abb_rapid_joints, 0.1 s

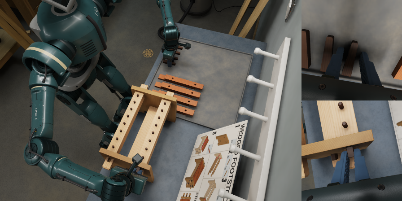R joints 65 64 -48 68 102 -103 -85, 483 -429 1008, 0 49 -87, 100 1 0, 11. L joints 60 53 -80 115 68 -85 61, 388 212 838, 0 0 -100, 0 -100 0, 30. Torso joints 402. Base. Camera 663 -594 1863, -24 46 -86, 93 37 -7
T_ROB_R: MoveAbsJ [65.1,64.0,-48.2,68.0,102.5,-102.6,-85.5], vmax, fine, tool0;
T_ROB_R: g_MoveTo 10.8;
T_ROB_L: MoveAbsJ [60.5,52.9,-80.0,114.9,68.0,-85.0,61.2], vmax, fine, tool0;
T_ROB_L: g_MoveTo 30.0;
Set_torso [402.1];
Set_base [0.0,0.0,0.0];

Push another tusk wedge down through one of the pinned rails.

T_ROB_R: g_MoveTo 25.8;
T_ROB_L: g_MoveTo 0.0;
